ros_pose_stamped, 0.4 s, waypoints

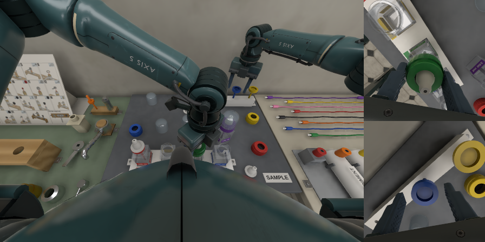R 592 -254 108, 0 0 -100, -50 -87 0, 60. L 282 -46 130, 0 0 -100, 68 -74 0, 53. Base. Head 0 52. Camera 104 0 480, 62 0 -79, 0 -100 0
right_pose: {position: {x: 0.5918, y: -0.2543, z: 0.1081}, orientation: {x: 0.966, y: -0.257, z: 0.000, w: 0.001}}
right_gripper: {position: 0.0604}
left_pose: {position: {x: 0.2820, y: -0.0458, z: 0.1301}, orientation: {x: 0.932, y: 0.363, z: 0.002, w: 0.001}}
left_gripper: {position: 0.0535}
base: {forward: 0.0000, left: 0.0000, turn_left: 0.000}
head: {pan: -0.001, tilt: 0.906}

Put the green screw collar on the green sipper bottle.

right_pose: {position: {x: 0.5919, y: -0.2543, z: 0.1079}, orientation: {x: 0.966, y: -0.257, z: 0.000, w: 0.001}}
left_pose: {position: {x: 0.2826, y: -0.0459, z: 0.1296}, orientation: {x: 1.000, y: -0.028, z: 0.005, w: 0.001}}
left_gripper: {position: 0.0455}
base: {forward: -0.0003, left: -0.0002, turn_left: 0.000}
head: {pan: -0.003, tilt: 0.905}
